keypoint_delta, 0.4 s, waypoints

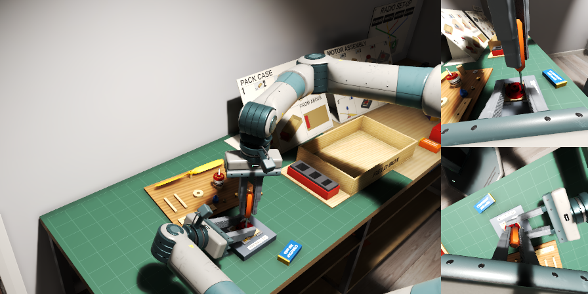R 102 708 784, 0 100 -1, -99 0 -13, 20. L 99 787 802, 70 37 61, 66 0 -75, 45. Base. Camera 835, 3 56 83, 100 -5 0

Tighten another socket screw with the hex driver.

R501484501480499499519499502 L500501501500501499500501499 B500500500
